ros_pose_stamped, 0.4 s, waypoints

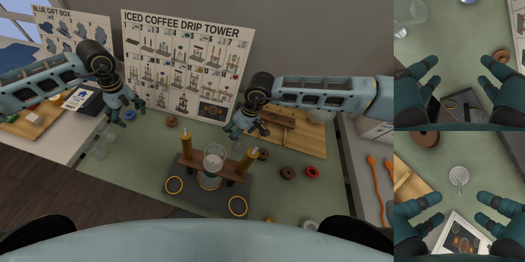R 428 -163 829, 0 0 -100, -50 86 0, 44, tips 19 -30 114, 19 30 115, -19 30 114, -19 -30 114. L 463 240 892, 0 0 -100, 71 -71 0, 62, tips 19 39 131, 19 -39 131, -19 -39 131, -19 39 131. Base. Head 0 58. Camera 122 0 1334, 53 0 -85, 0 -100 0
right_pose: {position: {x: 0.4281, y: -0.1626, z: 0.8288}, orientation: {x: 0.261, y: -0.965, z: -0.002, w: 0.001}}
right_gripper: {position: 0.0437}
right_thumb: {thumb_x: 0.0186, thumb_y: -0.0296, thumb_z: 0.1138}
right_index: {index_x: 0.0186, index_y: 0.0303, index_z: 0.1145}
right_middle: {middle_x: -0.0186, middle_y: 0.0304, middle_z: 0.1145}
right_ring: {ring_x: -0.0186, ring_y: -0.0304, ring_z: 0.1145}
left_pose: {position: {x: 0.4632, y: 0.2398, z: 0.8917}, orientation: {x: 0.924, y: 0.383, z: 0.000, w: 0.002}}
left_gripper: {position: 0.0621}
left_thumb: {thumb_x: 0.0191, thumb_y: 0.0390, thumb_z: 0.1314}
left_index: {index_x: 0.0186, index_y: -0.0393, index_z: 0.1308}
left_middle: {middle_x: -0.0186, middle_y: -0.0391, middle_z: 0.1309}
left_ring: {ring_x: -0.0186, ring_y: 0.0393, ring_z: 0.1309}
base: {forward: 0.0000, left: 0.0000, turn_left: 0.000}
head: {pan: 0.001, tilt: 1.012}

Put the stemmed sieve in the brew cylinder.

right_pose: {position: {x: 0.4283, y: -0.1631, z: 0.8037}, orientation: {x: 0.261, y: -0.965, z: 0.001, w: 0.002}}
right_gripper: {position: 0.0340}
right_thumb: {thumb_x: 0.0184, thumb_y: -0.0243, thumb_z: 0.1085}
right_index: {index_x: 0.0186, index_y: 0.0257, index_z: 0.1092}
right_middle: {middle_x: -0.0186, middle_y: 0.0248, middle_z: 0.1091}
right_ring: {ring_x: -0.0186, ring_y: -0.0248, ring_z: 0.1092}
left_pose: {position: {x: 0.4634, y: 0.2398, z: 0.8916}, orientation: {x: 0.924, y: 0.383, z: 0.000, w: 0.001}}
left_gripper: {position: 0.0623}
left_index: {index_x: 0.0186, index_y: -0.0395, index_z: 0.1308}
left_middle: {middle_x: -0.0186, middle_y: -0.0388, middle_z: 0.1309}
left_ring: {ring_x: -0.0186, ring_y: 0.0395, ring_z: 0.1309}
base: {forward: 0.0001, left: 0.0000, turn_left: -0.001}
head: {pan: -0.001, tilt: 1.010}
